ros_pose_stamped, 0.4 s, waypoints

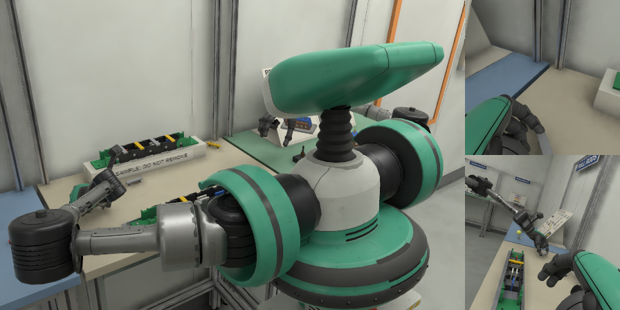R 487 -257 1027, -26 54 -80, 28 83 47, 69, tips 15 5 125, 23 89 125, 6 89 126, -10 40 66, -22 39 59. L 611 278 905, 45 -40 -80, -67 -74 0, 32, tips 15 -14 124, 15 -78 125, 7 -44 67, -10 -40 59, -21 -40 54. Base. Camera -386 555 1562, 72 -53 -45, -58 -81 4
right_pose: {position: {x: 0.4871, y: -0.2571, z: 1.0267}, orientation: {x: -0.102, y: -0.943, z: -0.269, w: 0.168}}
right_gripper: {position: 0.0693}
right_thumb: {thumb_x: 0.0148, thumb_y: 0.0045, thumb_z: 0.1246}
right_index: {index_x: 0.0234, index_y: 0.0889, index_z: 0.1255}
right_middle: {middle_x: 0.0062, middle_y: 0.0886, middle_z: 0.1255}
right_ring: {ring_x: -0.0099, ring_y: 0.0403, ring_z: 0.0657}
right_little: {little_x: -0.0217, little_y: 0.0394, little_z: 0.0594}
left_pose: {position: {x: 0.6114, y: 0.2776, z: 0.9051}, orientation: {x: 0.884, y: -0.342, z: 0.298, w: 0.113}}
left_gripper: {position: 0.0320}
left_thumb: {thumb_x: 0.0151, thumb_y: -0.0140, thumb_z: 0.1242}
left_index: {index_x: 0.0146, index_y: -0.0785, index_z: 0.1253}
left_middle: {middle_x: 0.0065, middle_y: -0.0435, middle_z: 0.0670}
left_ring: {ring_x: -0.0097, ring_y: -0.0400, ring_z: 0.0594}
left_little: {little_x: -0.0212, little_y: -0.0397, little_z: 0.0541}
base: {forward: 0.0000, left: 0.0000, turn_left: 0.000}

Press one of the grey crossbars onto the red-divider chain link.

right_pose: {position: {x: 0.4870, y: -0.2575, z: 1.0270}, orientation: {x: -0.102, y: -0.943, z: -0.269, w: 0.168}}
right_thumb: {thumb_x: 0.0149, thumb_y: 0.0043, thumb_z: 0.1246}
right_index: {index_x: 0.0234, index_y: 0.0885, index_z: 0.1254}
right_middle: {middle_x: 0.0062, middle_y: 0.0880, middle_z: 0.1256}
right_ring: {ring_x: -0.0099, ring_y: 0.0403, ring_z: 0.0659}
right_little: {little_x: -0.0214, little_y: 0.0394, little_z: 0.0590}
left_pose: {position: {x: 0.5728, y: 0.2370, z: 0.9462}, orientation: {x: 0.845, y: -0.438, z: 0.282, w: 0.122}}
left_gripper: {position: 0.0174}
left_thumb: {thumb_x: 0.0152, thumb_y: -0.0228, thumb_z: 0.1234}
left_index: {index_x: 0.0153, index_y: -0.0699, index_z: 0.1245}
left_middle: {middle_x: 0.0065, middle_y: -0.0435, middle_z: 0.0635}
left_ring: {ring_x: -0.0097, ring_y: -0.0411, ring_z: 0.0572}
left_little: {little_x: -0.0210, little_y: -0.0402, little_z: 0.0523}
